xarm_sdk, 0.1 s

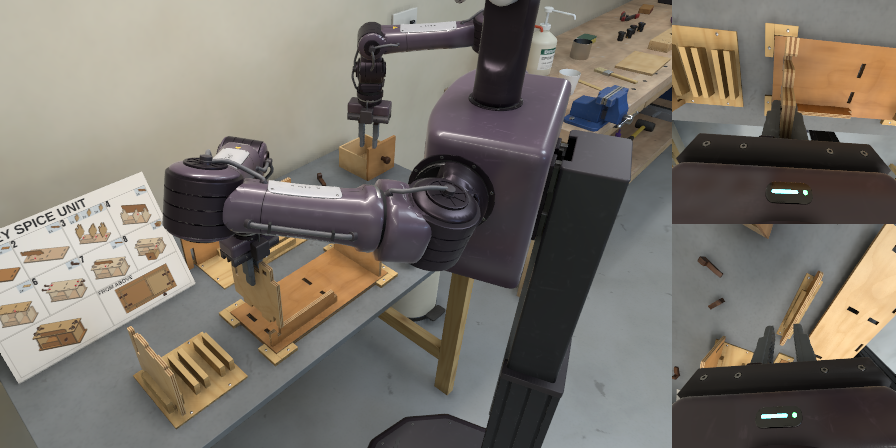R 435 -429 209, 0 0 -100, -98 -18 0, 24. L 459 127 159, 0 0 -100, -34 -94 0, 9. Base. Camera -54 784 901, 35 -72 -60, -90 -43 -1
right.set_servo_cartesian([434.7, -429.4, 208.8, -179.7, 0.0, -79.7])
right.set_gripper_position(188)
left.set_servo_cartesian([458.6, 126.6, 159.5, -179.8, -0.2, -20.1])
left.set_gripper_position(68)
base.move(0.0, 0.0, 0.0)

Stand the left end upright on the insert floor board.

right.set_servo_cartesian([434.7, -428.9, 209.0, -179.8, 0.0, -79.7])
left.set_servo_cartesian([458.3, 126.9, 153.9, -179.9, -0.3, -20.1])
left.set_gripper_position(0)
base.move(-0.1, 0.1, 0.0)
